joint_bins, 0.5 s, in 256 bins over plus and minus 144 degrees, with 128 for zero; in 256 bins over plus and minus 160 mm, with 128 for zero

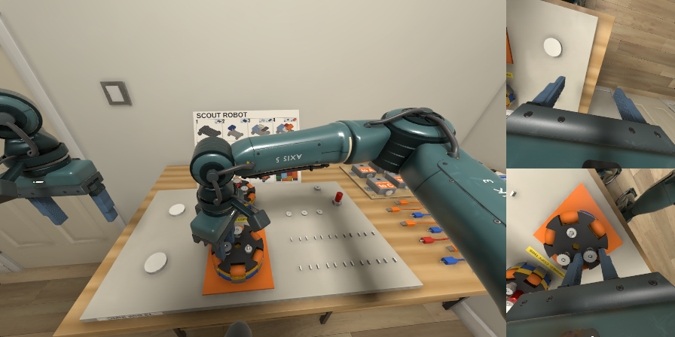R joints 103 10 -94 106 -78 85 -149, 343 39 92, 0 1 -100, -90 43 0, 30. L joints 108 71 -90 114 -77 104 -134, 385 323 158, 0 0 -100, -1 100 0, 90. Torso joints 297. Base. Head -4 32. Camera 119 -6 427, 84 -6 -53, -7 -100 0

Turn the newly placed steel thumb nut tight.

129 128 127 128 129 127 143 35 128 128 128 128 128 128 128 209 127 128 128 128 128 128
